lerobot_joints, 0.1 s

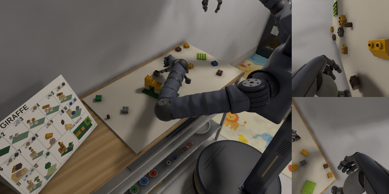R joints 102 54 -68 92 89 -86 15, 569 -261 331, 0 0 -100, 91 42 0, 44, tips 15 17 124, 21 76 125, 4 76 125, -12 77 122, -28 79 109. L joints 66 42 -79 111 26 -48 -8, 611 90 71, 74 21 -64, -27 96 0, 31, tips 15 -15 124, 15 -78 126, 6 -44 74, -10 -40 66, -22 -39 60. Torso joints 569. Camera -72 937 889, 50 -51 -70, -71 -70 0
{"right_j1.pos": 102.5, "right_j2.pos": 54.0, "right_j3.pos": -68.2, "right_j4.pos": 92.2, "right_j5.pos": 89.3, "right_j6.pos": -85.7, "right_j7.pos": 15.0, "right_grip.pos": 46, "right_thumb_x.pos": 14.6, "right_thumb_y.pos": 16.9, "right_thumb_z.pos": 124.3, "right_index_x.pos": 21.0, "right_index_y.pos": 76.0, "right_index_z.pos": 125.2, "right_middle_x.pos": 4.0, "right_middle_y.pos": 75.8, "right_middle_z.pos": 124.9, "right_ring_x.pos": -12.4, "right_ring_y.pos": 77.3, "right_ring_z.pos": 121.8, "right_little_x.pos": -27.6, "right_little_y.pos": 79.3, "right_little_z.pos": 109.5, "left_j1.pos": 66.0, "left_j2.pos": 41.9, "left_j3.pos": -78.9, "left_j4.pos": 110.6, "left_j5.pos": 26.4, "left_j6.pos": -48.2, "left_j7.pos": -8.1, "left_grip.pos": 32, "left_thumb_x.pos": 15.3, "left_thumb_y.pos": -15.4, "left_thumb_z.pos": 124.2, "left_index_x.pos": 15.4, "left_index_y.pos": -78.3, "left_index_z.pos": 125.6, "left_middle_x.pos": 6.3, "left_middle_y.pos": -43.5, "left_middle_z.pos": 74.3, "left_ring_x.pos": -9.8, "left_ring_y.pos": -40.3, "left_ring_z.pos": 65.9, "left_little_x.pos": -21.6, "left_little_y.pos": -39.1, "left_little_z.pos": 59.9, "t1.pos": 568.9}

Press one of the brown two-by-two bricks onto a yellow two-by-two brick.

{"right_j1.pos": 102.5, "right_j2.pos": 54.0, "right_j3.pos": -68.2, "right_j4.pos": 92.2, "right_j5.pos": 89.3, "right_j6.pos": -85.7, "right_j7.pos": 15.0, "right_grip.pos": 46, "right_thumb_x.pos": 14.5, "right_thumb_y.pos": 17.1, "right_thumb_z.pos": 123.8, "right_index_x.pos": 21.0, "right_index_y.pos": 76.2, "right_index_z.pos": 125.2, "right_middle_x.pos": 4.1, "right_middle_y.pos": 76.0, "right_middle_z.pos": 124.9, "right_ring_x.pos": -12.5, "right_ring_y.pos": 77.1, "right_ring_z.pos": 121.7, "right_little_x.pos": -27.6, "right_little_y.pos": 79.1, "right_little_z.pos": 109.5, "left_j1.pos": 62.5, "left_j2.pos": 41.8, "left_j3.pos": -78.6, "left_j4.pos": 110.3, "left_j5.pos": 18.1, "left_j6.pos": -47.0, "left_j7.pos": -6.4, "left_grip.pos": 32, "left_thumb_x.pos": 15.4, "left_thumb_y.pos": -15.7, "left_thumb_z.pos": 124.2, "left_index_x.pos": 15.4, "left_index_y.pos": -78.5, "left_index_z.pos": 125.6, "left_middle_x.pos": 6.3, "left_middle_y.pos": -43.8, "left_middle_z.pos": 74.5, "left_ring_x.pos": -10.5, "left_ring_y.pos": -40.3, "left_ring_z.pos": 66.0, "left_little_x.pos": -21.3, "left_little_y.pos": -38.4, "left_little_z.pos": 59.9, "t1.pos": 569.0}
